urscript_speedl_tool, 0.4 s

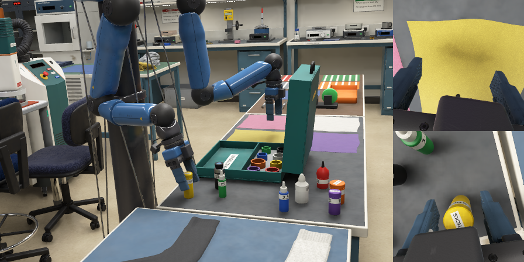R -56 535 1298, 31 94 -15, -45 0 -89, 58. L 303 484 1869, 0 100 0, -48 0 -88, 94. Base. Camera 586, -2 28 96, 100 6 0

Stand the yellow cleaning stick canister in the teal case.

speedl(in_tool([-0.002, 0.000, 0.010, 0.00, 0.00, 0.00]), a=5) # right
rq_move(114) # right
speedl(in_tool([0.000, 0.000, 0.000, 0.00, 0.00, 0.00]), a=5) # left
rq_move(0) # left
set_base([0.000, 0.000, 0.000])
